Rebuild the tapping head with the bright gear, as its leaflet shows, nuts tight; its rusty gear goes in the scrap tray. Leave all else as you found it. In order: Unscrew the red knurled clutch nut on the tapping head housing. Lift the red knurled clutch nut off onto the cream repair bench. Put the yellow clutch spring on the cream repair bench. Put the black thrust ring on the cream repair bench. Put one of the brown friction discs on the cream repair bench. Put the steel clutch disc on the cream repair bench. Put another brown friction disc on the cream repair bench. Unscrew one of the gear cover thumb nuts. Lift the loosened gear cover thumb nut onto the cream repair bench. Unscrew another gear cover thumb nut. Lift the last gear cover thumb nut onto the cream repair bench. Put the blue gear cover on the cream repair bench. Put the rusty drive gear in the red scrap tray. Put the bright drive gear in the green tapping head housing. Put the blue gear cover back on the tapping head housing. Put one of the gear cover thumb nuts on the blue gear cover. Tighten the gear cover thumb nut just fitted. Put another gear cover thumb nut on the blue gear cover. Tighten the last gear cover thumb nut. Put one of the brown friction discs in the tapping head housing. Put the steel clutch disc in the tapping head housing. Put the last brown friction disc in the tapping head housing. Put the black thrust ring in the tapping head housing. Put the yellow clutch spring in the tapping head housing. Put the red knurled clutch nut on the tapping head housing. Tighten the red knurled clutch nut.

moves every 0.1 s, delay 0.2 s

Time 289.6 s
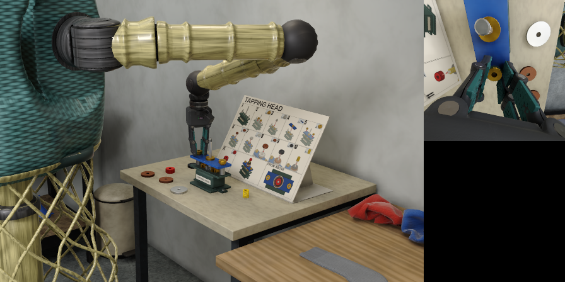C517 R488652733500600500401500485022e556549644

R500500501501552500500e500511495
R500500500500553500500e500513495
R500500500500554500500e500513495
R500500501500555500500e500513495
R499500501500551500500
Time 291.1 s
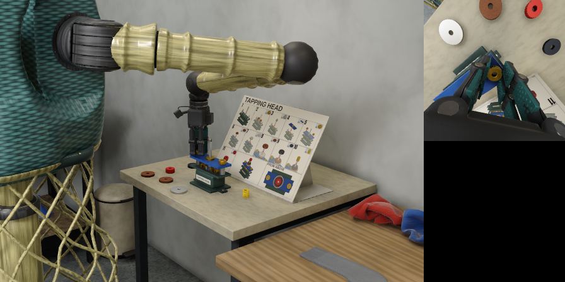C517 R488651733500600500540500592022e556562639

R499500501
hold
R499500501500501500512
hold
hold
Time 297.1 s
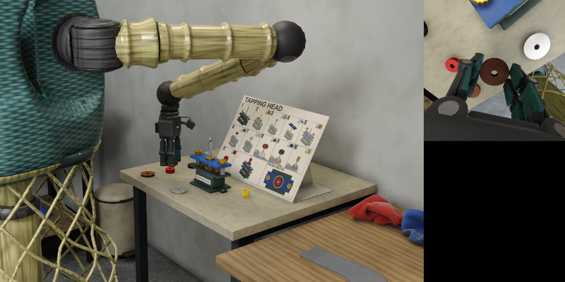C517 R465658729500600501472501404047e552551664

R532464490e507474458
R532464489e505476457
R531465490e503477459
R530467491e502480460
R523473493
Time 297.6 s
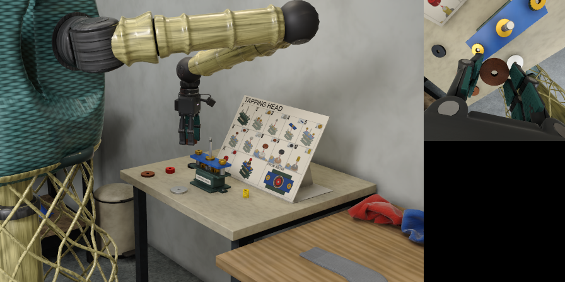C517 R483637724500600501472501404047e556535641

R515483495
R508491498
hold
hold
hold
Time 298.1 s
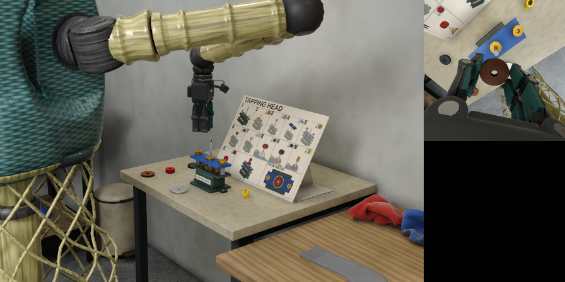C517 R492627721500600500472500404047e556528627

R506503499
R512506498
R515509498
R513511498
R507510499e501508496
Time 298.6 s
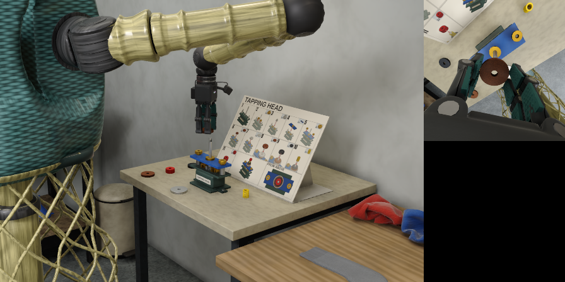C517 R496629720500600500472500404047e556529625

R502508500e501508499
R500507501
R499506501
R499504500
hold
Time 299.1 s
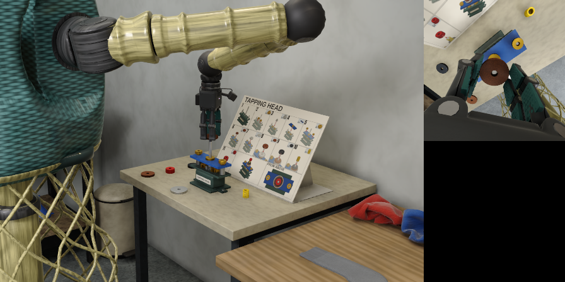C517 R499633720500600500472500404047e557532624

hold
hold
R499501499504500499500
R499503498507500498500
R499506497506500499500
R499511498501500500500
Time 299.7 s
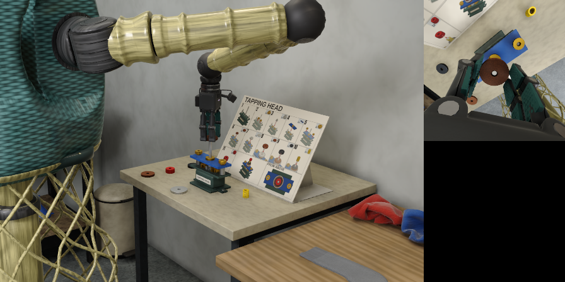C517 R498635720501600502472503404047e557533623

R500517500495500501500
R500521502492500502500e501509521
R500523501494500501500e501512518
R500523500e501513510
R500517500e501509504
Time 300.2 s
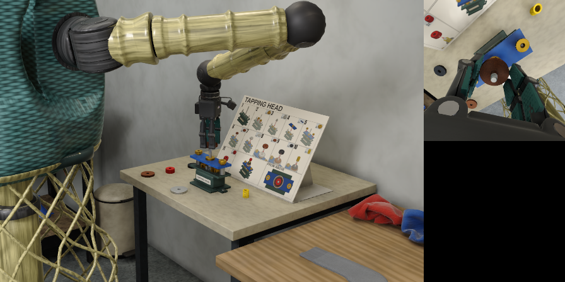C517 R498642720500600502472502404047e557536625

R500509500
R500505500500500500500
R500505500
hold
hold
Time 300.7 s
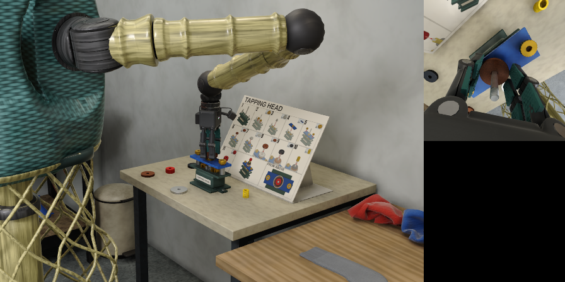C517 R498650720500600500472500404047e557540628

R500501500500500500513
hold
hold
hold
R499498500
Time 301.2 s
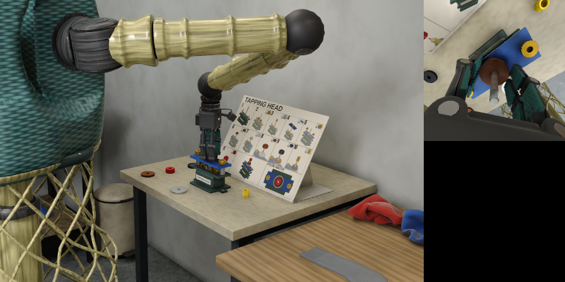C517 R499651720500600500472500404059e557541628

R499490500500497500500
R499481500500493500500
R499467500500488500500e498482493
R498460499500484500517e497480491
R487478494500483500500e498489497
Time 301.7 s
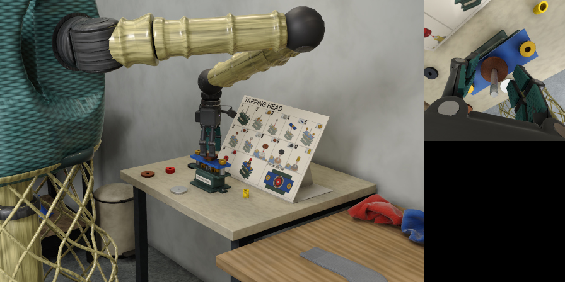C517 R498646720500600500477500403060e557538627

R476504489500482500500e499502508
R471525486499481500500e501511516
R469535485499481500500e501519521
R468539484500482500500e501523521
R469539485501482500500e500525522
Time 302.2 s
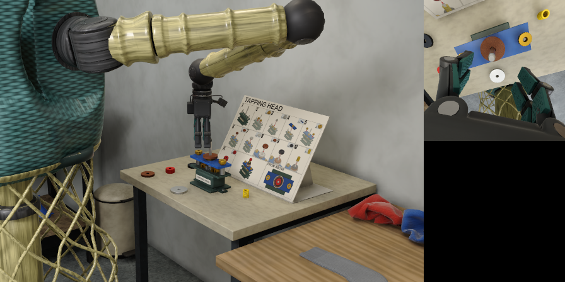C517 R490641715500600500510500400077e557535628

R472539486500482500500e500524523
R476539488500484500500e498525524
R485532493500490500500
R493521497
R497510498
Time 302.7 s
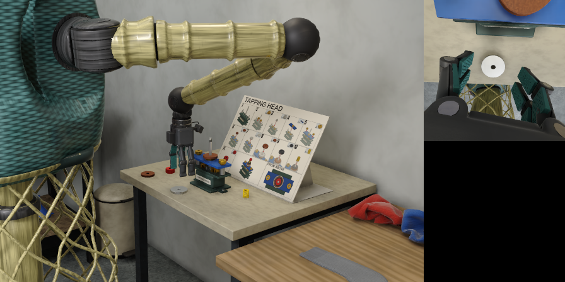C517 R474663707500600500542500409077e557548641

R499503499
hold
hold
R500504500e500506498
R499510500e500511499
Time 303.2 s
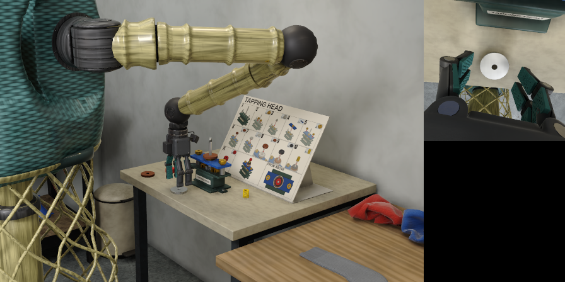C517 R472669707500600500545500411077e556552644

R499513500
R500513500
R500511500
R500507500
R499503500
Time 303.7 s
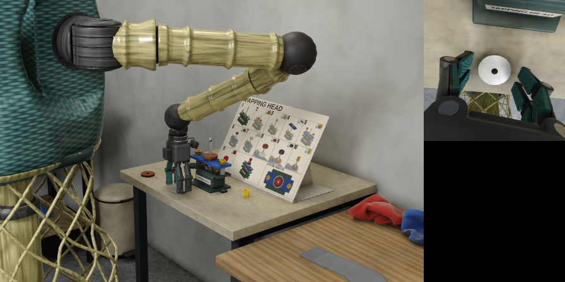C517 R472675706500600500545500411078e556556645

R499501500
hold
hold
R500500500500500500460
R500500500500500500460
R500500500500500500460
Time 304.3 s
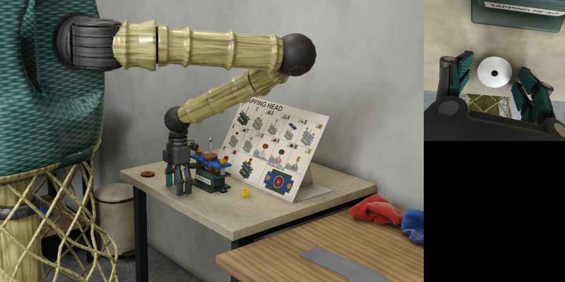C517 R472676706500600500545500411078e556557645

R499500500500500500460
R499499500500500500490
R499499500500500500490
R500498500500500500490
R501491501
R502481502e502487494
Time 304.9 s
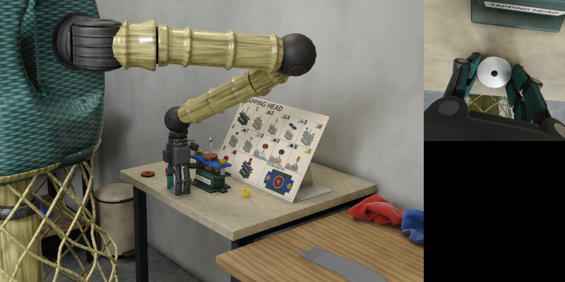C517 R472676706500600500545500411056e556557645

R508468504
R515458507
R519453509e502464479
R520452509e501469475
R521452510e499467478
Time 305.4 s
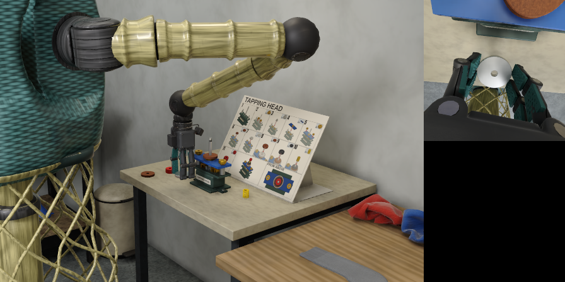C517 R477661709500600501545501411056e557546641

R522453510e498466479
R521454510e497470479
R519456510e496475482
R514466508
R509479505
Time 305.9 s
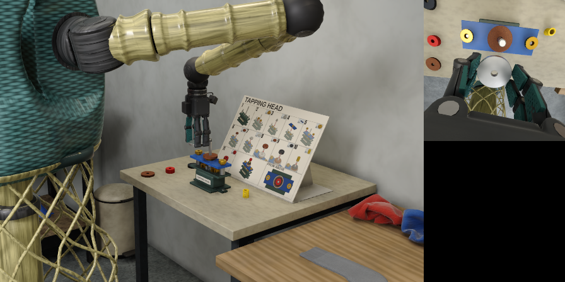C517 R489635714500600500545500411056e556529628

R504490502
R501496501
hold
hold
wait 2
R500500501
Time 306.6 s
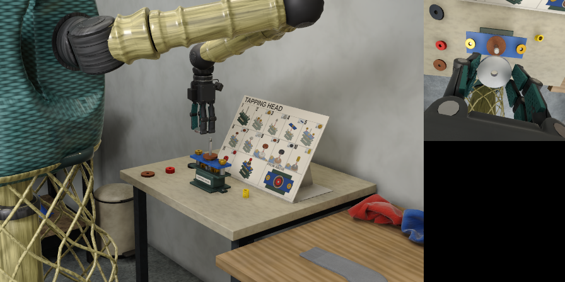C517 R492627715500600500545500411056e555523624

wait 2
R499500500
hold
R500500501
R504501503
R508503506
R511505508e501505501
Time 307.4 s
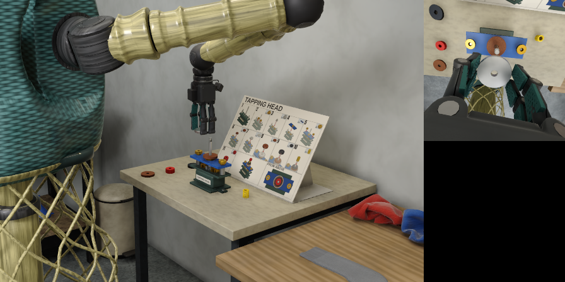C517 R492627716500600500545500411056e555523624

R512507509
R510507507
R505507504500500500500
R501507502
R500507501
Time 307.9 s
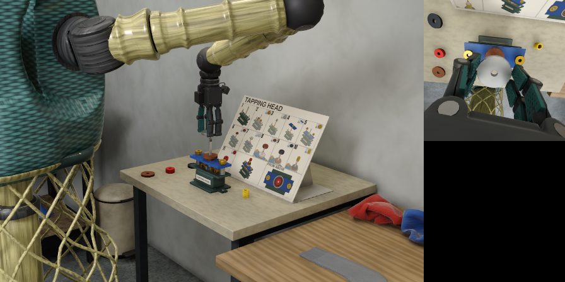C517 R498631720500600500545500411056e555525625

R500506500
R500505500
hold
hold
R499500499
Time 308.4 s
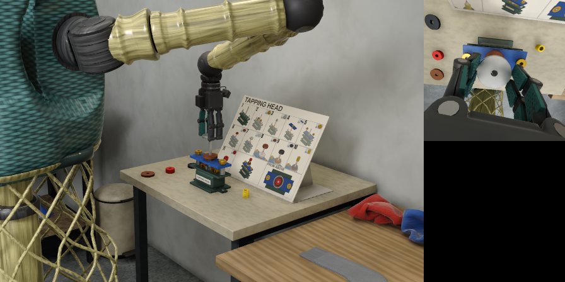C517 R499634720500600500545500411056e556526627

R499498499
hold
R500500500
R500502500e501504499
R500503500e501506499
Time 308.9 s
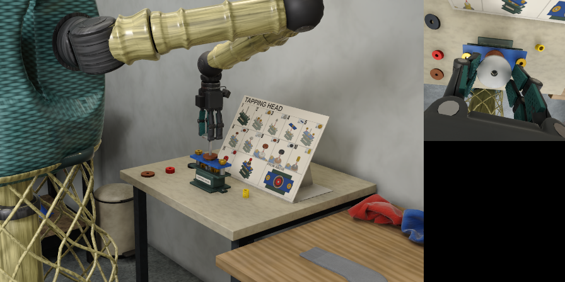C517 R498633720500600500545500411056e556526626

R500502500e500503501
hold
hold
R501501499504500502500
R501503498507500504500
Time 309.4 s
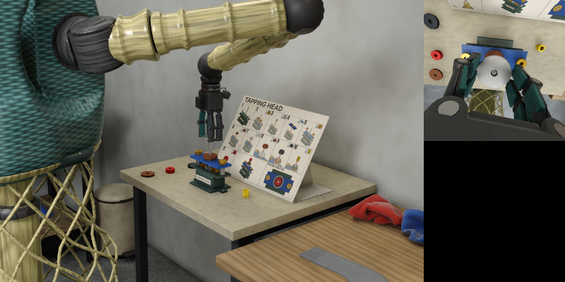C517 R498635720500600500545500411056e556527626

R501507498
R501511499
R500516501496500497500
R500519502493500496500e500505529
R500519502495500497500e501508521
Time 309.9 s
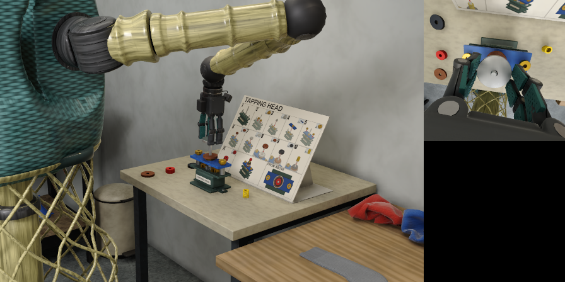C517 R498637719496600507545508411056e556530621

R500518501
R501512500
R500507500
R500505501
R500505501
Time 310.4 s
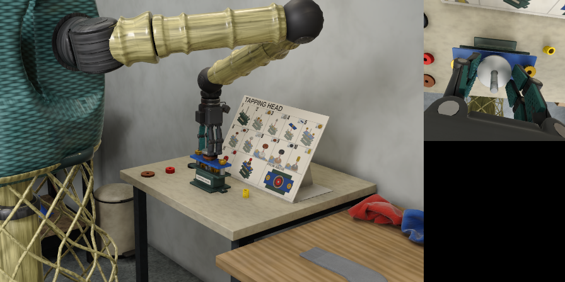C517 R498647720499600500545500411056e557534630

hold
hold
R501501500500500500513
hold
hold
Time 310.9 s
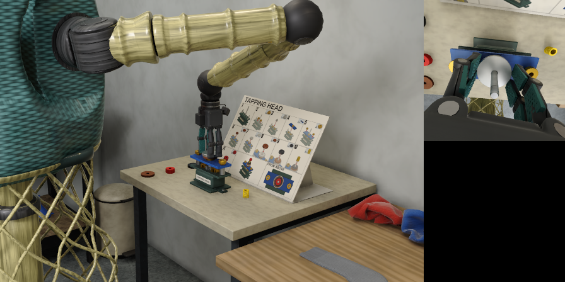C517 R498649720500600500545500411056e557534631

hold
R498498500
R498491501500503500500
R499481501500506500500e500493492
R500467500500509500500e499486487
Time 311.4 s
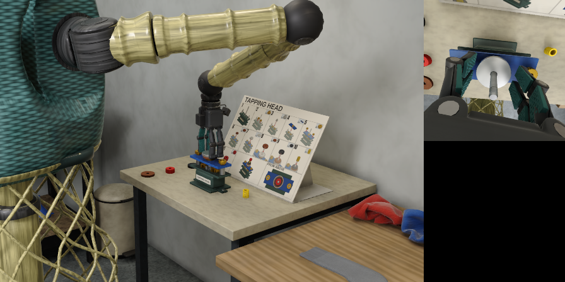C517 R499649720500600500545500411069e557534631

R497461501500512500500e498481489
R481479509500515500500e498490514
R465505516499516500500e499503539
R459521521499515500500e497513553
R459526521500515500500e495517554
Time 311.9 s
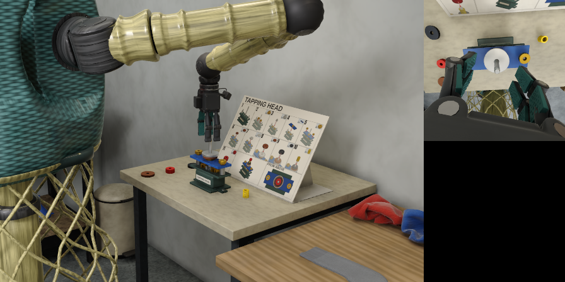C517 R495635721500600501527501404069e556528629

R459526518501515500500e493520552
R460526517501515500500e491522550
R460527518501515500500e489527548
R459527519500515501500e486531547
R459527519500515501500e484530546
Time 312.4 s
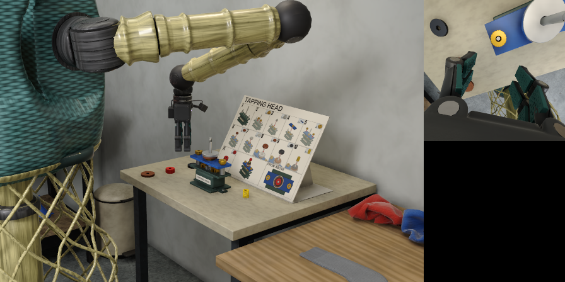C517 R473648731500600500497500400069e553537659

R460527518501515500500
R461526518501515500500e481534539
R463525516501514500500e482534533
R472519513501510500500e484524526
R482512508501506500500e489516516
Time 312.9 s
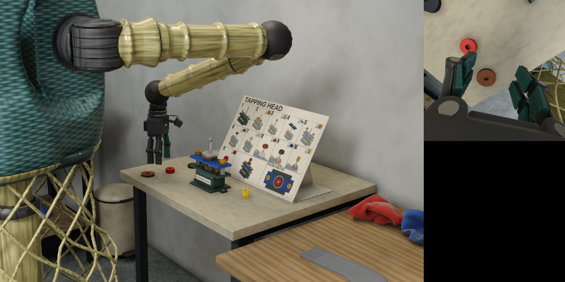C517 R451663742500600500469500405069e543554684

R491505504500504500500
hold
hold
hold
hold
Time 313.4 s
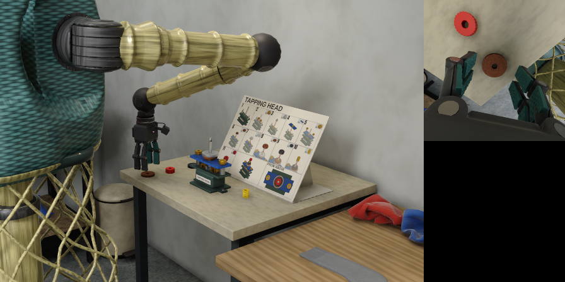C517 R442669746500600500458500409069e538562693

hold
hold
hold
R500500499
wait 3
R500504501
R500510501
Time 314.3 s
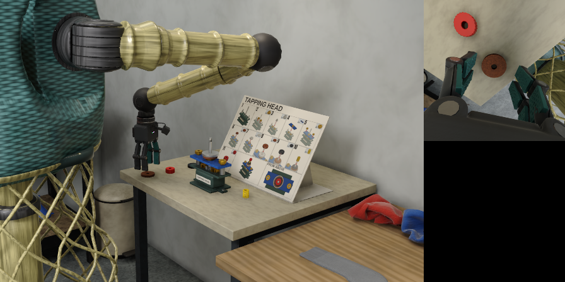C517 R442669746500600500458500409069e538562692

R500513500
R500513500
R500511500e500510498
R500507500
R500504500
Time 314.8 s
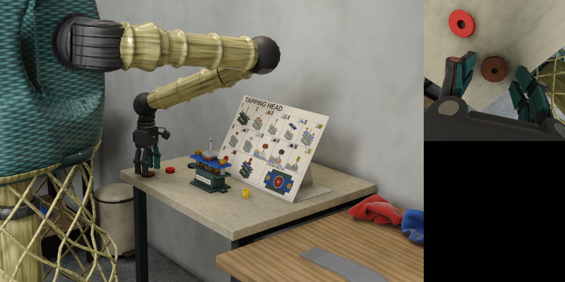C517 R442674746500600500458500409069e537565693

hold
hold
hold
R500499500500500500460
R500499500500500500460
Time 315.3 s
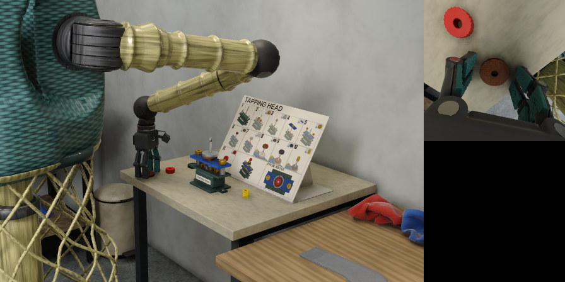C517 R442676746500600500458500409069e537567693

R499500500500500500460
R499500500500500500460
R500499500500500500490
R502492499500500500490
R505484497500500500490
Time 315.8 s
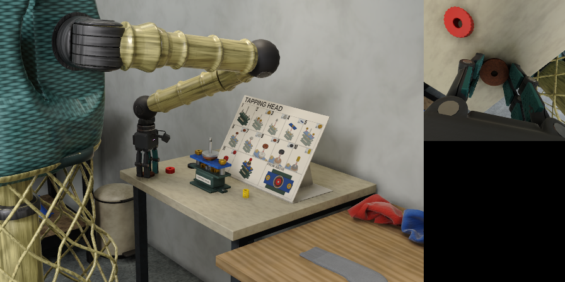C517 R442676746500600500458500409046e537567693

R515475492e513482482
R526469487
R533467484
R535467483
R535468483
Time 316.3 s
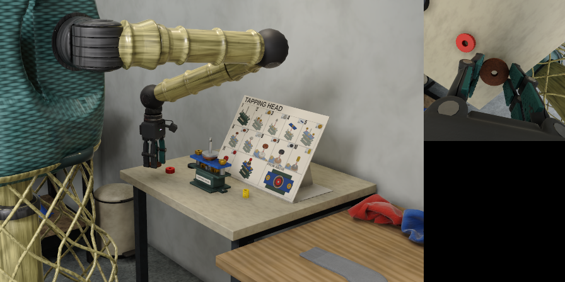C517 R451664742500600501458501409046e542558685

R535468483e518477453
R536468482e516480450
R537469482e513476451
R536469483e511477450
R535468484e508477451
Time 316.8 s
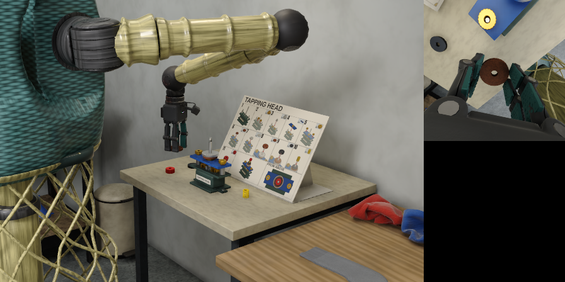C517 R471646732500600501458500409046e553543661

R534469484e506480451
R533471484e503484454
R525479487
R516486493500500500500
R507493498
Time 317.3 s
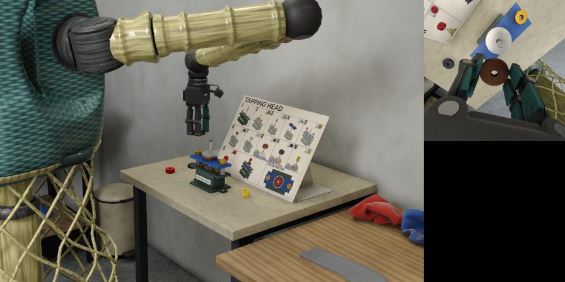C517 R490630723500600501458501409046e556532633

R502498500
hold
hold
R506503498
R512506497
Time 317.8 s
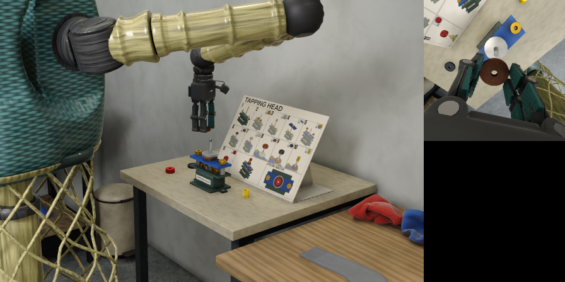C517 R493627721500600501458500409046e556529627

R513509496
R512510496
R507510498
R502508500e501507500
R499507501
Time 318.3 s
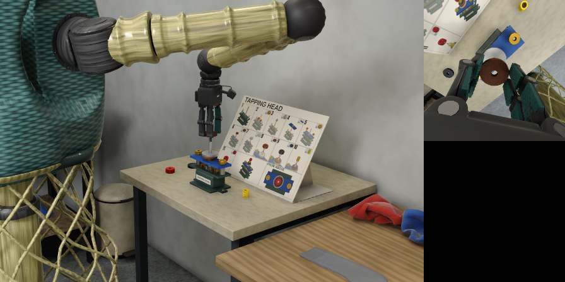C517 R499631720500600501458500409046e556531623

R499506500
R500504500
R500501500
hold
hold
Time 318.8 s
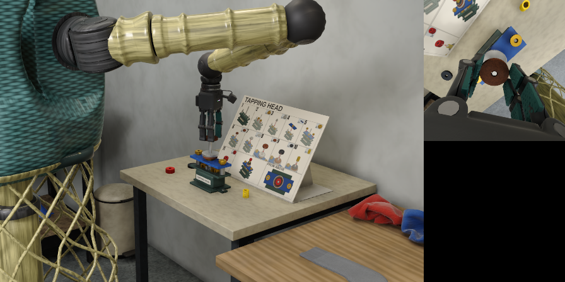C517 R499635720500600501458500409046e557533623

R499501499503500498500
R498503498507500497500
R498507498
R499511499
R500516500496500502500e500508511
R500519502493500503500e501510516
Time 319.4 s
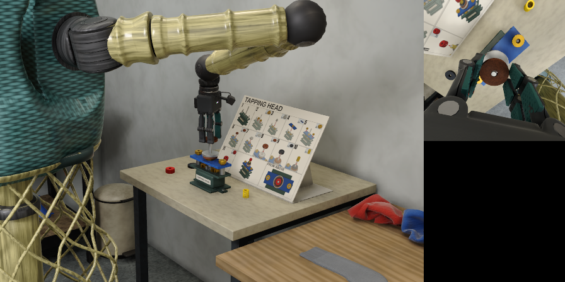C517 R498635719503600507458508410046e557535621

R500516501494500502500
R500512500
R500507500
R500505500
R500504500
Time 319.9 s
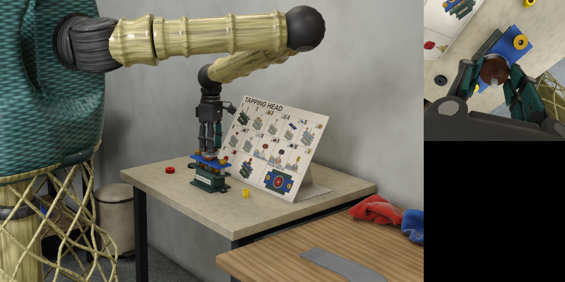C517 R499644720500600500458500409046e557538626

R500504500
hold
hold
R500502500500500500515
hold
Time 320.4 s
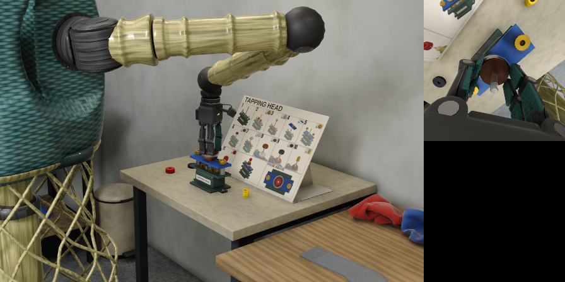C517 R499646720500600500458500409046e557539627

hold
hold
R499495501500501500500
R499487501500503500500
R500475500500506500500e499490492
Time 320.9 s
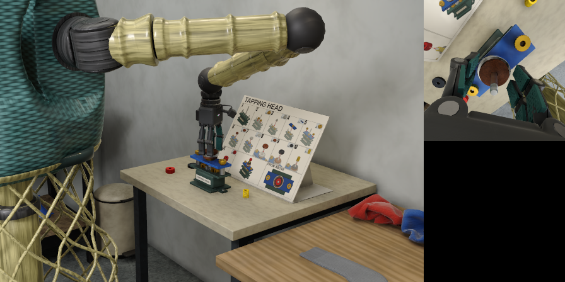C517 R499647720500600500458500409061e557539627

R500462500500510500500e498485489
R497462508500513500500e498483499
R492474521500514500500e498487519
R489496532499514500500e499496536
R488517538500514500500e498508546
